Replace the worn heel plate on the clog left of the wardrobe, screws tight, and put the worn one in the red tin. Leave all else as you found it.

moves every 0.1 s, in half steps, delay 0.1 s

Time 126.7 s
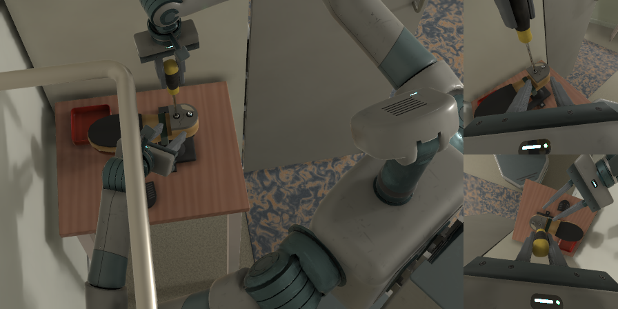C562 R463811467500600500405500469031e543749496 L461842452531560574592500461050e434839326

R504506500500406500500e494516500
R504506500502368501500
R504506501500352500500
R504506501500348500500e495524502
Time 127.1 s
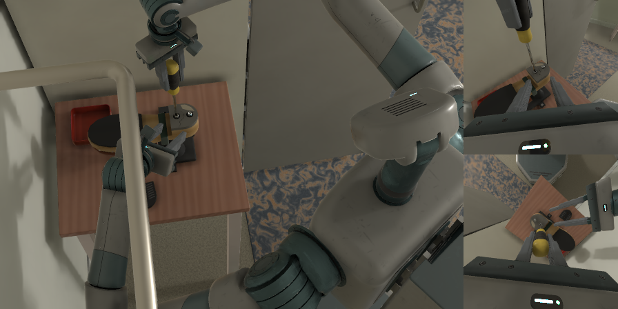C562 R463811466500600501429501430031e542750497 L461842452531560574592500461050e434839326

R504506501500354500500
R504498501500392500500
R504492501500444500500
R504490501500518500500
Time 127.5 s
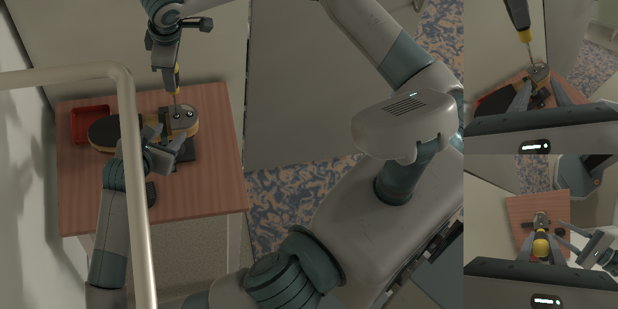C562 R463811467500600501492501400031e542753497 L461842452531560574592500461050e434839326

R504490500500580500500e496484494
R504492500502622501500e500480496
R505494498502642501500e500482496
R503498497500650500500
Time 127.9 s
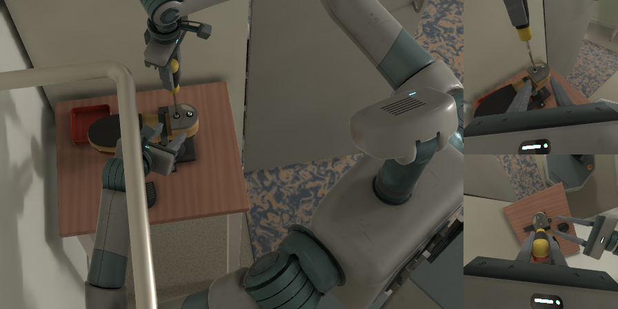C562 R463810467500600501454501411031e542751497 L461842452531560574592500461050e434839326

R503498499500652500500e501486496
R504498501500652500500
R504496501500652500500e500478494
R504496500500652500500
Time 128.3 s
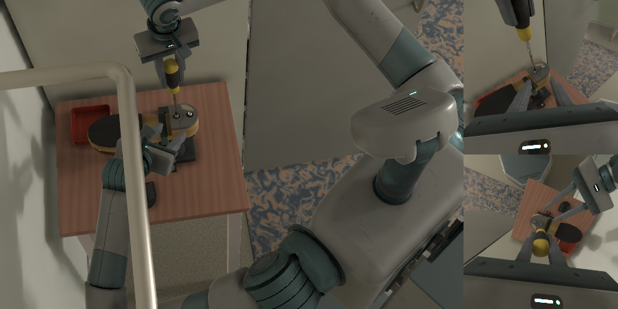C562 R463810467501600501404501473031e543749496 L461842452531560574592500461050e434839326

R504498500500652500500e500478494
R503498499500652500500
R503498499500652500500e501474492
R503498499500652500500
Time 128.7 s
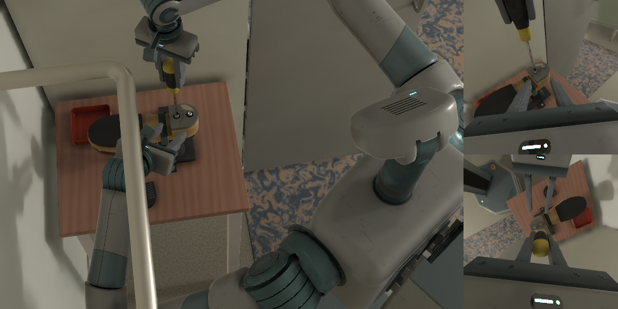C562 R464810467501600500415501553031e543745496 L461842452531560574592500461050e434839326

R503496499500652500500
R503498499500652500500e503478492
R503498499500644500500
R504504500500606500500
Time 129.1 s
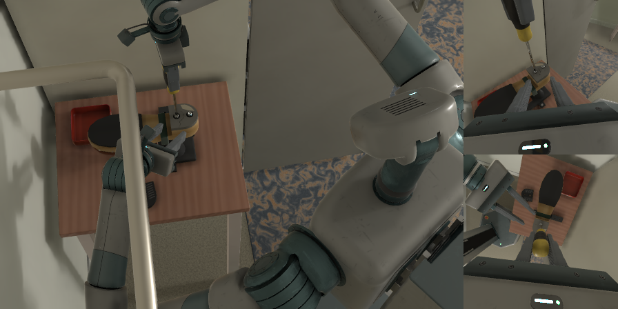C562 R463810466500600500482500598031e544741495 L461842452531560574592500461050e434839326

R504512500500554500500
R504512500499480502500e497512503
R504508500498418499500e494522504
R504506501498374499500e492530505
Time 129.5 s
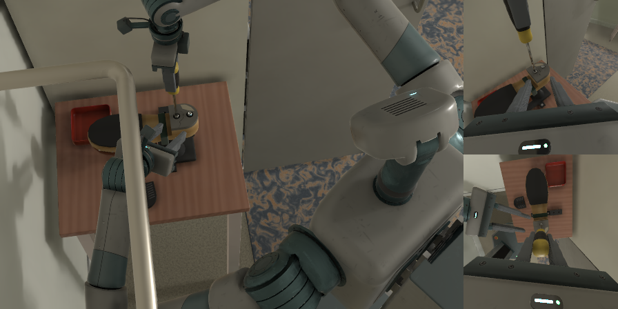C562 R463811466499600500507500600031e544739494 L461841451531560574592500461050e434839326

R504506501499354497500
R504506500500348500500
R504506500500346500500e492534505
R504506500500346500500
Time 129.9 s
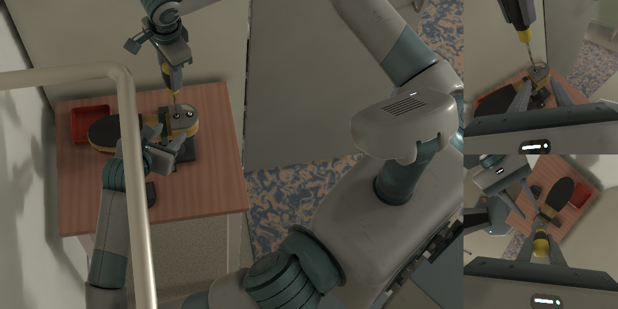C562 R463811466500600500437500578031e544743495 L461842452531560574592500461050e434839326

R504506501500346500500
R504506501500346500500e492530504
R504506501500346500500
R504506501500344500500e493522502
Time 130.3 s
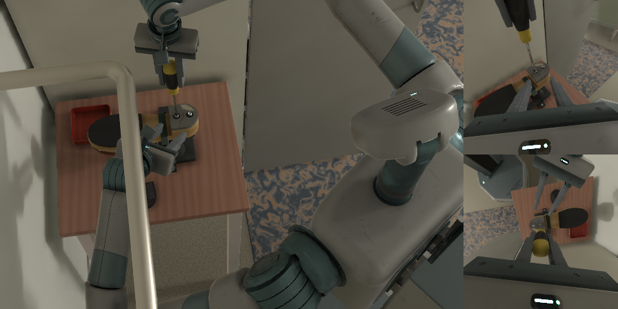C562 R463811466500600500400500506031e543747496 L461842452531560574592500461050e434839326

R504506501500344500500
R504506501500344500500
R504506501500346500500e493524502
R504506501500346500500
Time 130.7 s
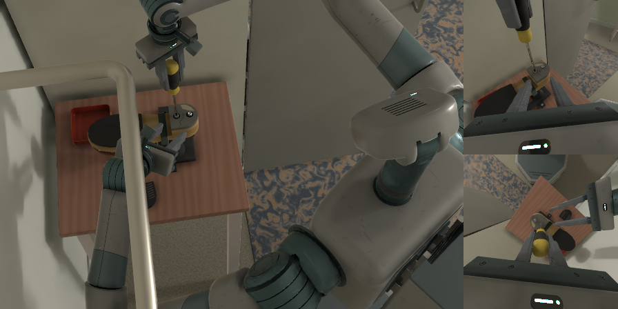C562 R463811467500600501429501430031e542750497 L461842452531560574592500461050e434839326

R504506501500354500500
R504506500500392500500
R504506500500436500500
hold
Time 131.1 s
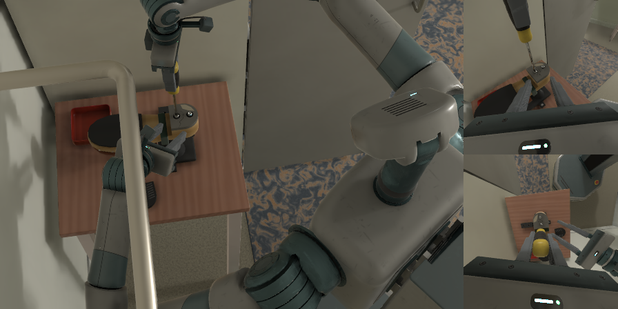C562 R463811467500600501492501400031e542753497 L461842452531560574592500461050e434839326

hold
hold
hold
R504498501500498500500
R504492501500506500500
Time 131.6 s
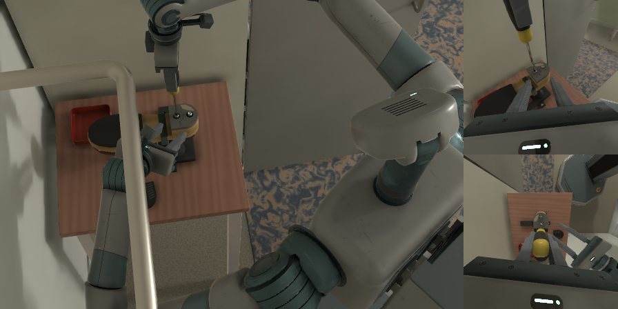C562 R463811466500600501499501400031e542754497 L461842452531560574592500461050e434839326

R504490501500544500500e498484495
R504490500500590500500e500482496
R504492500500626500500e496476492
R503496499500644500500
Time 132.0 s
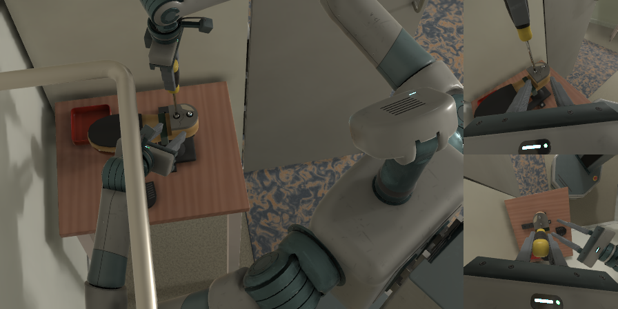C562 R463810467500600501472501404031e542752497 L461842452531560574592500461050e434839326

R503498499500650500500
R503498499500652500500e498486495
R504498500500652500500
R504498500500644500500e500482496
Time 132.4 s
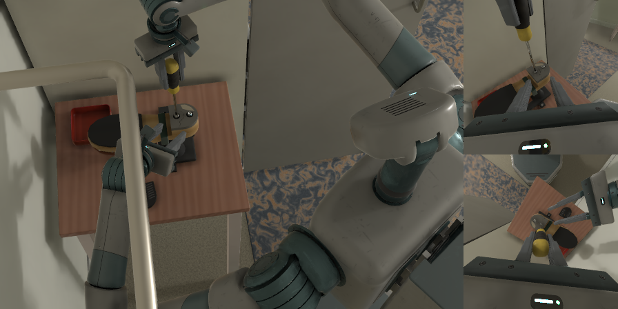C562 R463810467501600500411501454031e543749496 L461842452531560574592500461050e434839326

R504506500500606500500
R504510500500554500500
R503510499500480500500
R504508501500416500500e492516499
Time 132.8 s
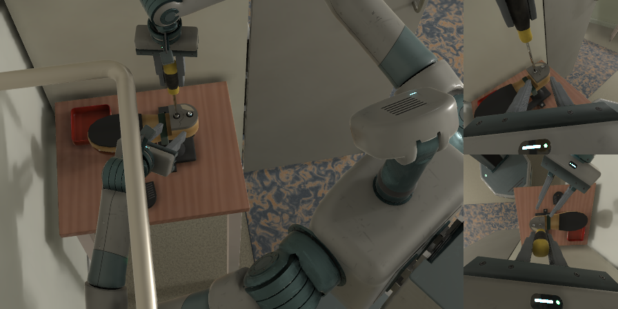C562 R464811466500600500400500506031e543747496 L461842452531560574592500461050e434839326

R504506501501374498500
R504506501501356498500
R504506501500348500500e493524502
R504506501500346500500
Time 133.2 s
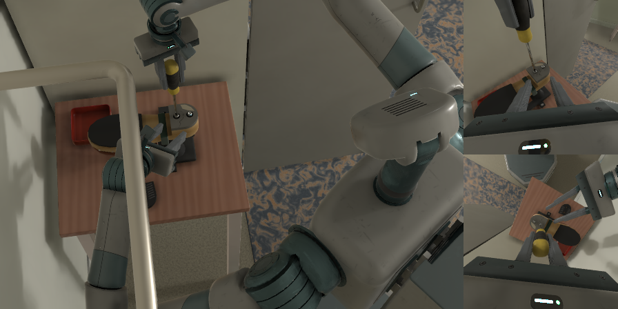C562 R463811466501600501416501446031e543749496 L461842451531560574592500461050e434839326

R504506501500346500500
R504506500500354500500
R504506500500392500500e496516500
R502506501500436500500
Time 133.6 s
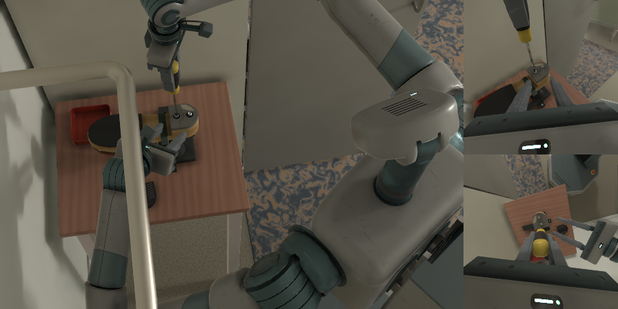C562 R463811467500600501480501402031e542752497 L461842452531560574592500461050e434839326

hold
R504506501
hold
hold
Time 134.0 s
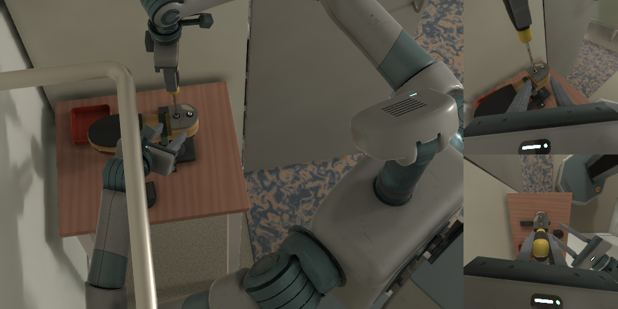C562 R463811467500600501498501400031e542753497 L461842452531560574592500461050e434839326

R504496501500514500500 L502498501500500500468
R504484501500528500500
R509476503500534500500
R518470504502532501500 L506498502
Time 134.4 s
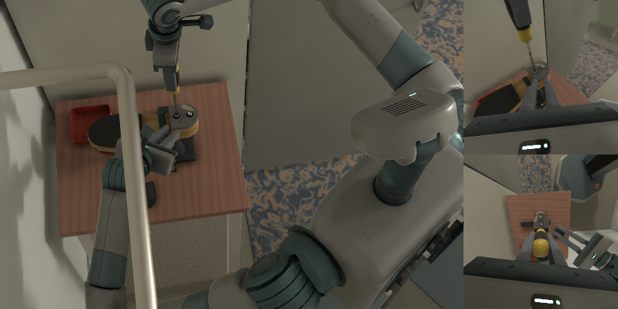C562 R463810467500600500490500400031e543752497 L461842452531560574592500461018e434839326

R529466509502536501500 L516496519
R543460516500538500500 L528498538500498500500
R566446529500532500500 L544498565500496500500
R587436541e573464538 L553498582
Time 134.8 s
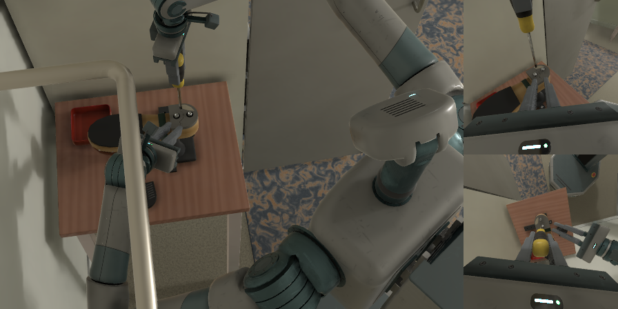C562 R468805468500600501471501404031e545749498 L463842455531560574592500462018e434840329

R600430548 L554496584500496500500
R600434546 L548496573500496500500
R575454532 L533502549
L517506523
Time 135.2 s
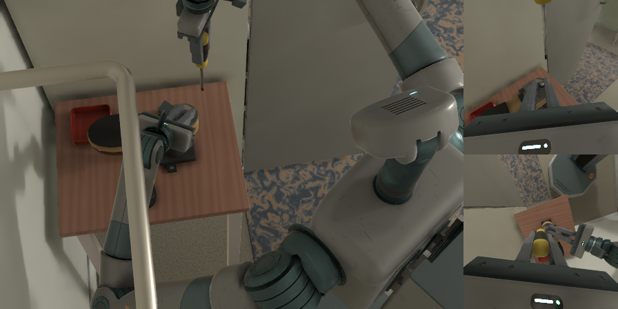C562 R482795476499600501465501406031e558744505 L471841468530560574593499464018e437843344

R517488506 L506506507502498501500
L500504500
hold
R503498499500502500500
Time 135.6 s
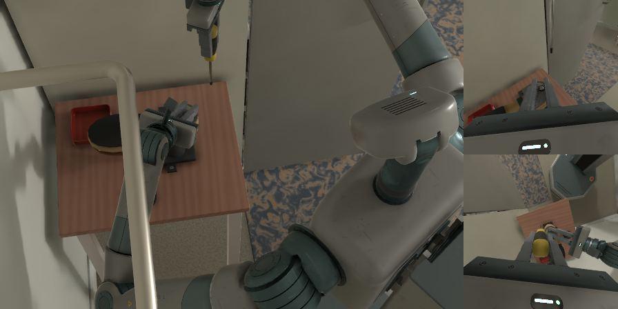C562 R485793477500600501466501406031e563743507 L472843470529560575593500465018e439844347

hold
hold
hold
hold
hold
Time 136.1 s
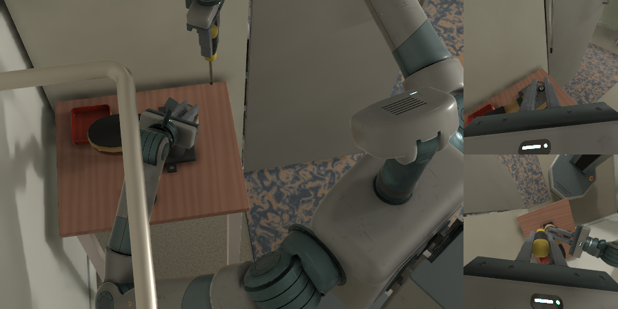C562 R485793477500600501465501406031e563743507 L472843470529560575594500465018e439844347

R501496496 L501498498
hold
hold
R501498498
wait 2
L501502498
L501504498
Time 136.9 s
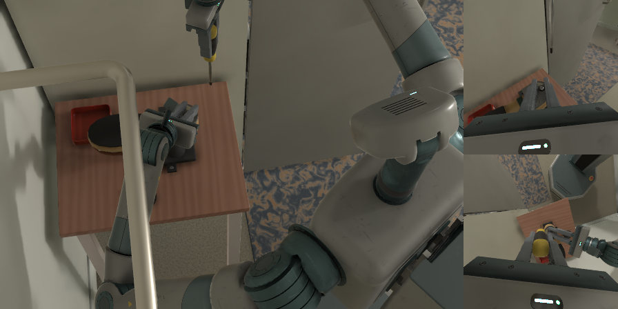C562 R485793477500600501465501406031e563743507 L472843470529560575594500465018e439844346

L501510498
L503514499499500502500
L503514499
L503510499
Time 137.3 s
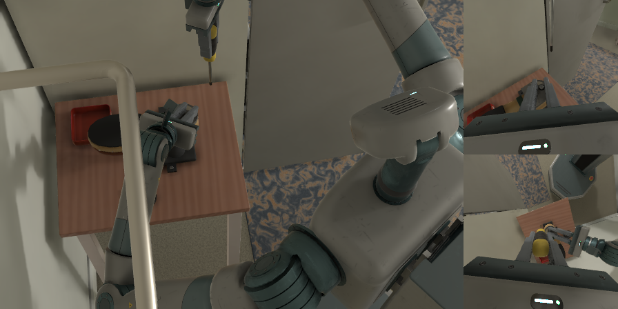C562 R485793477500600501465501406031e563743507 L472844469529560575593500465018e440845346

hold
hold
hold
L501498498500500500496
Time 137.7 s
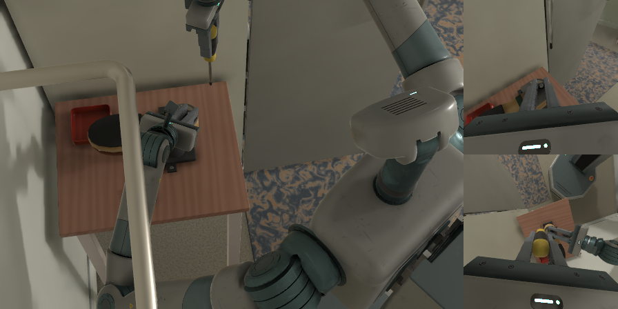C562 R485793477500600501465501406031e563743507 L472846469528560575594500465018e440845345

hold
hold
hold
L502498501500500500494
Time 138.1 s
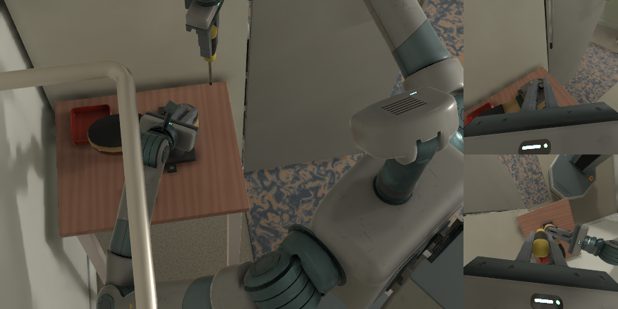C562 R485793477500600501465501406031e563743507 L472846469528560575593500465014e440845345

hold
L502498501500500500496
L503496499
L503492499
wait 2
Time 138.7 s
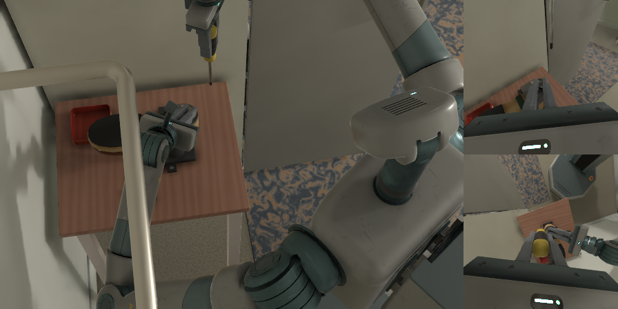C562 R485793477500600501465501406031e563743507 L472845469528560575593500465011e440845345

hold
hold
L503490499
L501480498
L497466490500498500500
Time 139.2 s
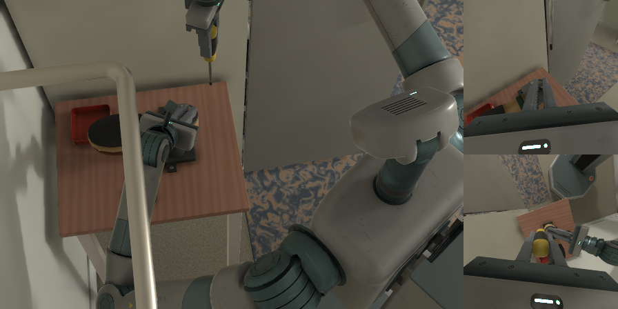C562 R485793477500600501465501406031e563743507 L472845469528560575593500465011e440845346

L492456476500494500500
L476460444500486500500
L458472416500478500500
L443502400500474500500
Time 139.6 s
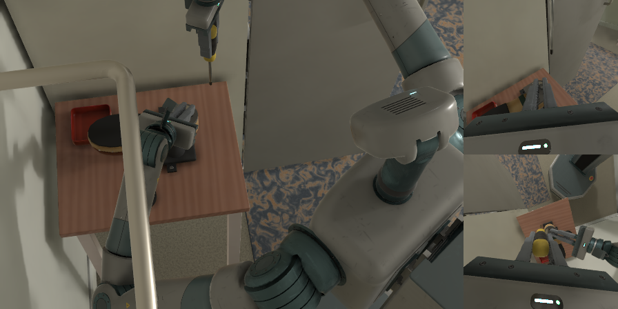C562 R485793477500600501465501406031e563743507 L470839466526560576595500467011e438843344

L435532399500472500500
L434564407500472500500
L434584418500470500500
L437598428499470502500
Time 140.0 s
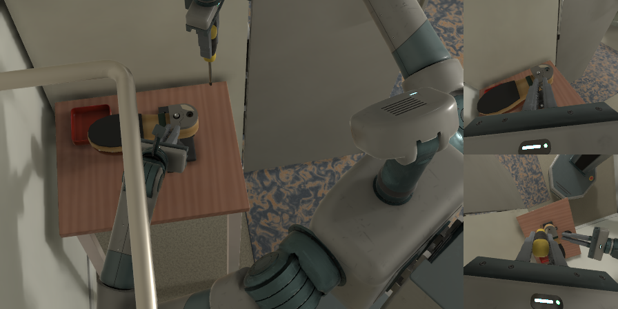C562 R485793477500600501465501406031e563743507 L461842451515560579598500482011e438843325

L439604435499470502500
L441610440499470502500
L444614443499470502500
L447616446500470500500
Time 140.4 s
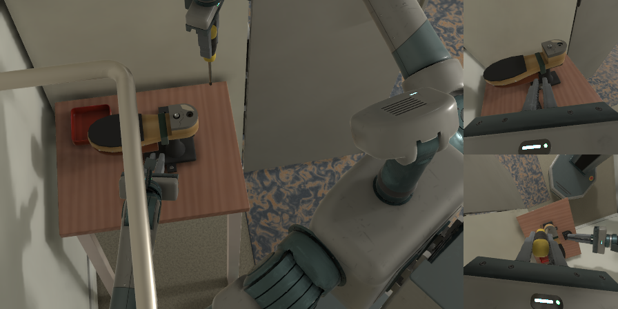C562 R485793477500600501465501406031e563743507 L450858440502560580600500497011e445847307

L450614450499472502500
L460600458499476502500
L469580467499480502500
L482552480
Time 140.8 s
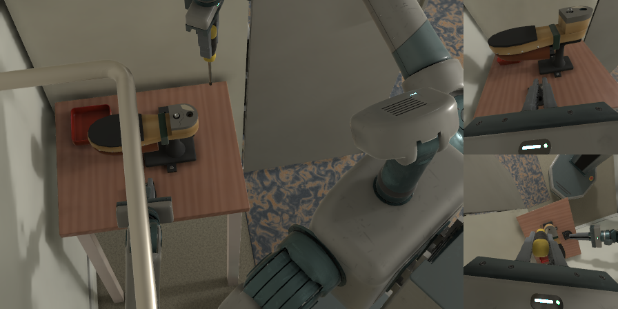C562 R485793477500600501465501406031e562743507 L442876432490560579599500513011e456852296

L491530490
L497514497
L501506498
hold
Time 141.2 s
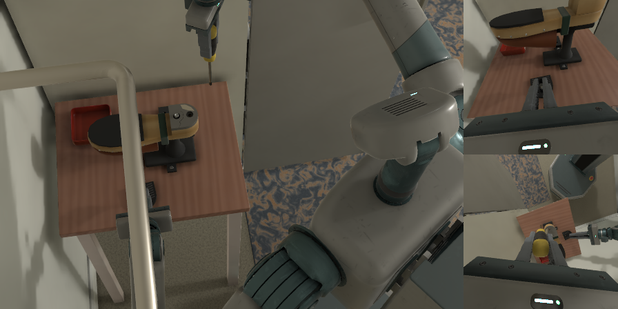C562 R485793477500600501465501406031e562743507 L439883430485560579598500518011e461855293

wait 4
L504498501
hold
hold
hold
L504504500
L505510498
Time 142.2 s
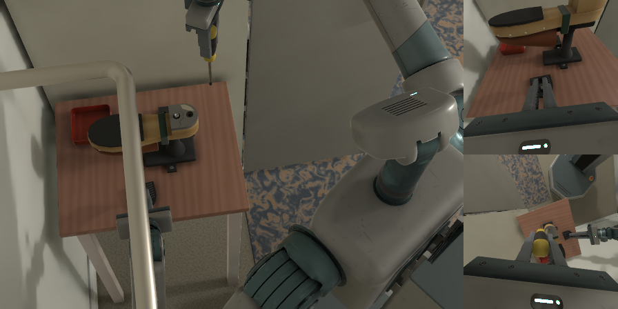C562 R485793477500600501465501406031e562743507 L440884430485560579598500518011e461855293

L505518498
L504520500
L503518499
L503514499
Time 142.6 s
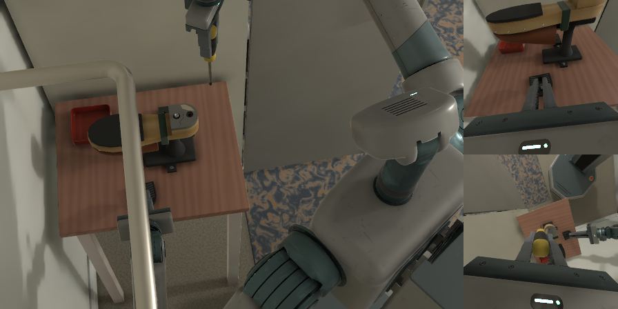C562 R485793477500600501465501406031e562743507 L440886430485560579598500518011e462856293

hold
hold
hold
hold
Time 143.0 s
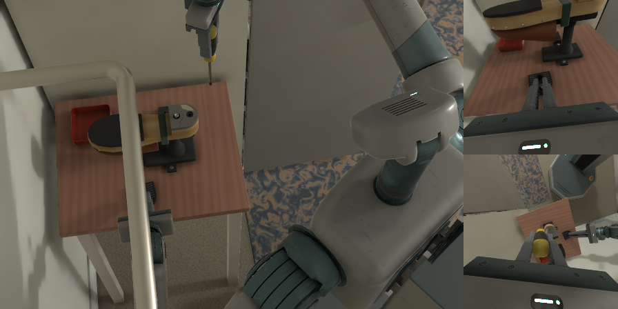C562 R485793477500600501465501406031e562743507 L440888430485560579598500518011e463856293

L502498501500500500510
L502498501500500500508
hold
hold
L503492499
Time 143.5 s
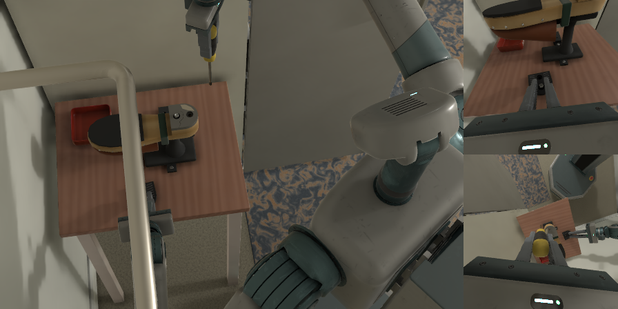C562 R485793477500600501465501406031e562743507 L440888430486560579598500518019e463856293

L503482499
L507458505500504500500e474486507
L516432514500510500500e455476517
L528404528500518500500e435466531
